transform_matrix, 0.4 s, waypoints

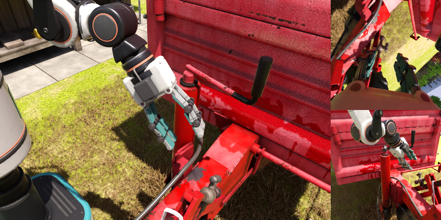R 287 -620 964, 13 -60 -79, 49 -65 58, 60. Camera -28 -840 1329, 59 51 -63, 66 -75 2
matrix: 0.863 0.489 0.128 0.287 0.460 -0.654 -0.601 -0.620 -0.210 0.577 -0.789 0.964; gripper: 0.060

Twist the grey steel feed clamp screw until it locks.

done
